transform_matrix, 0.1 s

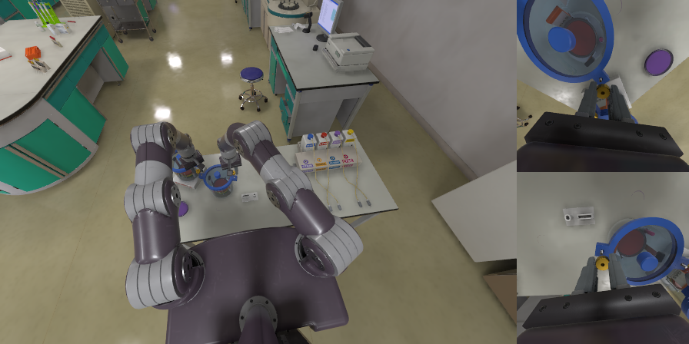R 517 39 184, 0 0 -100, -12 99 0, 23. L 555 220 185, 1 0 -100, -45 89 0, 24. Base. Camera 13 -9 970, 52 -9 -85, -16 -99 0
right matrix: -0.993 -0.122 -0.002 0.517 -0.122 0.993 -0.001 0.039 0.002 -0.001 -1.000 0.184; gripper: 0.023
left matrix: -0.893 -0.450 0.007 0.555 -0.450 0.893 0.001 0.220 -0.007 -0.002 -1.000 0.185; gripper: 0.024
base: 0.000 0.000 0.000

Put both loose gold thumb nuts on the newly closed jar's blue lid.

right matrix: -0.992 -0.122 -0.003 0.513 -0.122 0.992 -0.001 0.038 0.003 -0.001 -1.000 0.180; gripper: 0.020
left matrix: -0.897 -0.442 0.006 0.553 -0.442 0.897 0.000 0.215 -0.005 -0.003 -1.000 0.182; gripper: 0.020
